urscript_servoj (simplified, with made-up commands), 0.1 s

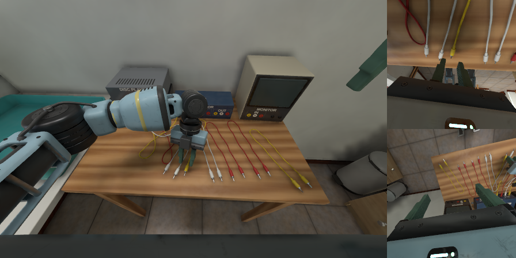R joints 162 61 -95 106 -60 115 -129, 401 -334 372, 0 0 -100, 0 100 0, 110. L joints 110 12 -89 88 102 -101 -119, 420 25 60, -39 11 -91, -29 -96 0, 29. Torso joints 381. Base. Head 0 49. Camera 202 0 481, 66 0 -75, 0 -100 0
right: servoj([2.8206, 1.0648, -1.6558, 1.8483, -1.0391, 2.0023, -2.2552])
right: rq_move(0)
left: servoj([1.9139, 0.2084, -1.5462, 1.5286, 1.7813, -1.7657, -2.0805])
left: rq_move(189)
set_torso([0.381])
set_base([0.000, 0.000, 0.0000])
set_head([-0.0003, 0.8515])

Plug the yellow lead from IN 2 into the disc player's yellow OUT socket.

left: servoj([1.9014, 0.2116, -1.5502, 1.5261, 1.7716, -1.7536, -2.0715])
left: rq_move(198)
